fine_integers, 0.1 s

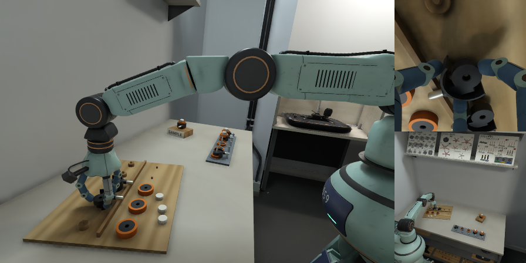R 690 138 38, 5 -4 -100, 81 -58 7, 47, tips 0 -31 146, 27 16 147, -28 16 147. Base. Camera 341 527 391, 23 -93 -29, -96 -26 9
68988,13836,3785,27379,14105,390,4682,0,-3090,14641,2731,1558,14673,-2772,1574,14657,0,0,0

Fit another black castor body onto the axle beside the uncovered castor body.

68989,13837,3812,27380,14104,389,2946,0,-1316,13940,419,257,13574,-465,264,13550,4,3,-1
